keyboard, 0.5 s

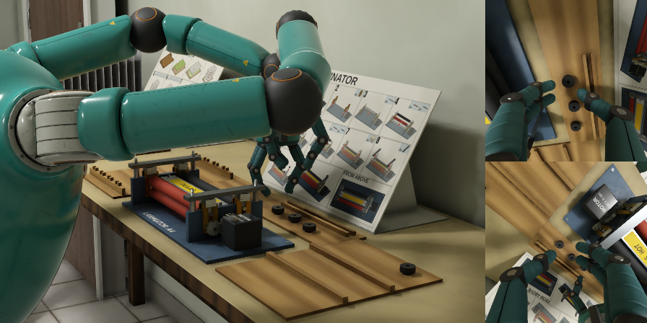R 96 354 1430, 1 100 0, -97 0 24, 29, tips 0 -24 145, 12 22 147, -12 22 146. L 69 443 1568, -1 100 0, 97 1 24, 32, tips 0 25 145, 12 -24 147, -12 -24 147. Base. Camera 1308, 0 24 97, 100 0 0

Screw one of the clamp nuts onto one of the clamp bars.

L> d1 f7 w1 x1
